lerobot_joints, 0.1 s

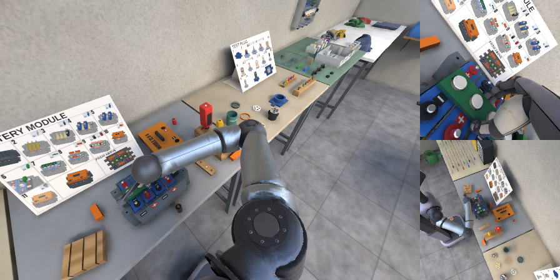R joints 70 58 101 130 -137 -84 77, 454 -116 118, -1 -1 -100, 100 -10 -1, 38, tips 12 12 105, 20 62 105, 6 62 105, -8 36 47. Torso joints 822. Base. Head -48 49. Camera 103 -61 643, 44 -49 -75, -75 -66 0
{"j1.pos": 70.4, "j2.pos": 58.2, "j3.pos": 100.6, "j4.pos": 129.7, "j5.pos": -137.4, "j6.pos": -83.7, "j7.pos": 77.2, "grip.pos": 47, "thumb_x.pos": 12.3, "thumb_y.pos": 11.8, "thumb_z.pos": 104.6, "index_x.pos": 19.6, "index_y.pos": 61.8, "index_z.pos": 105.0, "middle_x.pos": 5.6, "middle_y.pos": 62.1, "middle_z.pos": 105.3, "ring_x.pos": -8.3, "ring_y.pos": 35.9, "ring_z.pos": 46.7, "t1.pos": 822.2, "forward.pos": 0.0, "left.pos": 0.0, "turn_left.pos": 0.0, "pan.pos": -48.4, "tilt.pos": 48.5}

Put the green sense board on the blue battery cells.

{"j1.pos": 70.2, "j2.pos": 58.2, "j3.pos": 100.5, "j4.pos": 129.7, "j5.pos": -137.7, "j6.pos": -83.5, "j7.pos": 77.2, "grip.pos": 28, "thumb_x.pos": 12.3, "thumb_y.pos": 14.3, "thumb_z.pos": 104.1, "index_x.pos": 19.6, "index_y.pos": 59.8, "index_z.pos": 105.0, "middle_x.pos": 5.6, "middle_y.pos": 60.1, "middle_z.pos": 104.7, "ring_x.pos": -8.2, "ring_y.pos": 35.9, "ring_z.pos": 46.6, "t1.pos": 822.2, "forward.pos": 0.0, "left.pos": 0.0, "turn_left.pos": 0.0, "pan.pos": -48.2, "tilt.pos": 48.4}
